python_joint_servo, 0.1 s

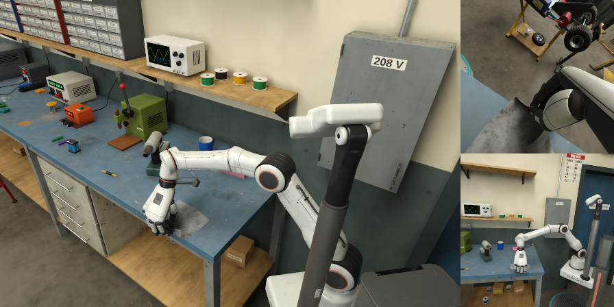R joints -50 36 73 0 84 -119, 409 523 929, 18 -17 -97, -71 66 -25, 0, tips 22 63 173, 29 80 177, 6 76 176, -18 75 172, -39 78 155. Torso joints 463. Camera -478 450 1824, 84 -15 -53, -17 -99 2
arm.servo_j([-0.875, 0.636, 1.271, -0.007, 1.474, -2.080])
arm.gripper.move(0.000)
arm.move_thumb(0.022, 0.063, 0.173)
arm.move_index(0.029, 0.080, 0.177)
arm.move_middle(0.006, 0.076, 0.176)
arm.move_ring(-0.018, 0.075, 0.172)
arm.move_little(-0.039, 0.078, 0.155)
torso.move(0.463)

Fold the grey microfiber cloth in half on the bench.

arm.servo_j([-0.875, 0.637, 1.270, -0.005, 1.474, -2.081])
arm.move_thumb(0.025, 0.083, 0.164)
arm.move_index(0.029, 0.065, 0.172)
arm.move_middle(0.007, 0.071, 0.174)
